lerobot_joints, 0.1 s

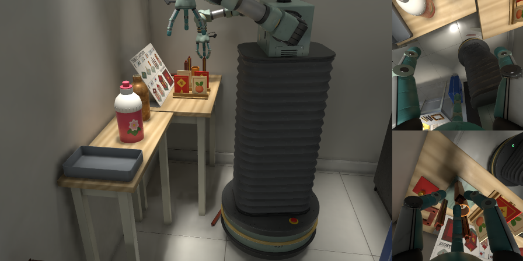R joints 89 87 -102 82 -117 97 62, 345 -634 916, -6 1 -100, 11 99 1, 34, tips 0 -34 147, 21 11 151, -15 8 148. L joints 118 22 -90 96 -105 122 -56, 448 68 1202, 0 0 -100, 0 -100 0, 142, tips 0 82 147, 71 -41 147, -71 -41 147. Torso joints 398. Base. Camera 435 1537 1465, -1 -89 -45, -100 2 -2
{"right_j1.pos": 89.2, "right_j2.pos": 86.9, "right_j3.pos": -102.2, "right_j4.pos": 81.9, "right_j5.pos": -117.3, "right_j6.pos": 96.8, "right_j7.pos": 61.8, "right_grip.pos": 24, "right_thumb_x.pos": 0.0, "right_thumb_y.pos": -33.8, "right_thumb_z.pos": 146.9, "right_index_x.pos": 21.3, "right_index_y.pos": 10.5, "right_index_z.pos": 150.9, "right_middle_x.pos": -15.1, "right_middle_y.pos": 7.5, "right_middle_z.pos": 148.2, "left_j1.pos": 118.1, "left_j2.pos": 22.4, "left_j3.pos": -89.6, "left_j4.pos": 95.6, "left_j5.pos": -104.7, "left_j6.pos": 121.5, "left_j7.pos": -56.4, "left_grip.pos": 100, "left_thumb_x.pos": 0.0, "left_thumb_y.pos": 82.0, "left_thumb_z.pos": 146.6, "left_index_x.pos": 71.1, "left_index_y.pos": -41.0, "left_index_z.pos": 146.5, "left_middle_x.pos": -71.1, "left_middle_y.pos": -41.0, "left_middle_z.pos": 146.5, "t1.pos": 398.5, "forward.pos": 0.0, "left.pos": 0.0, "turn_left.pos": 0.0}

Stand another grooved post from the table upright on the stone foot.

{"right_j1.pos": 94.3, "right_j2.pos": 90.4, "right_j3.pos": -97.7, "right_j4.pos": 91.2, "right_j5.pos": -125.2, "right_j6.pos": 109.1, "right_j7.pos": 49.3, "right_grip.pos": 37, "right_thumb_x.pos": 0.0, "right_thumb_y.pos": -40.4, "right_thumb_z.pos": 146.9, "right_index_x.pos": 31.3, "right_index_y.pos": 17.5, "right_index_z.pos": 147.9, "right_middle_x.pos": -28.1, "right_middle_y.pos": 15.5, "right_middle_z.pos": 147.2, "left_j1.pos": 118.1, "left_j2.pos": 22.5, "left_j3.pos": -89.5, "left_j4.pos": 95.7, "left_j5.pos": -104.7, "left_j6.pos": 121.5, "left_j7.pos": -56.4, "left_grip.pos": 100, "left_thumb_x.pos": 0.0, "left_thumb_y.pos": 82.0, "left_thumb_z.pos": 146.6, "left_index_x.pos": 71.1, "left_index_y.pos": -41.1, "left_index_z.pos": 146.5, "left_middle_x.pos": -71.1, "left_middle_y.pos": -41.0, "left_middle_z.pos": 146.5, "t1.pos": 398.5, "forward.pos": -0.1, "left.pos": -0.2, "turn_left.pos": 0.0}
